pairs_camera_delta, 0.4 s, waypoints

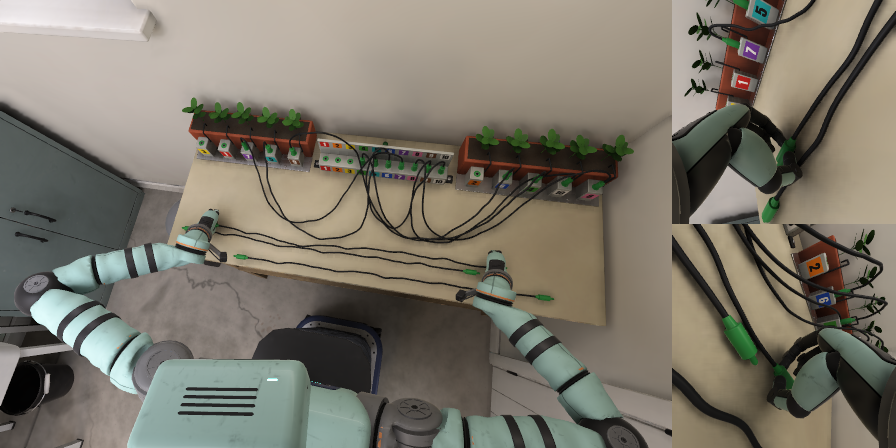R 430 117 901, 47 28 84, 17 -96 22, 2, tips 14 28 90, 17 48 92, 6 37 57. L -374 1 1022, -26 16 95, -19 96 -22, 3, tips 15 -27 90, 15 -49 91, 5 -36 58. Base. Camera 940, -10 -27 -96

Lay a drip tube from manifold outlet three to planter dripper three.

R: position x=+0 y=+0 z=-1 grip=-2 thumb thumb_x=+2 thumb_y=+12 thumb_z=-6 index index_x=+1 index_y=-12 index_z=-8 middle middle_x=+0 middle_y=+0 middle_z=-4 | L: position x=-1 y=+0 z=-2 grip=-3 thumb thumb_x=+1 thumb_y=-14 thumb_z=-7 index index_x=+3 index_y=+13 index_z=-7 middle middle_x=+0 middle_y=+0 middle_z=-5 | base forward=+0 left=+0 turn_left=+0.0
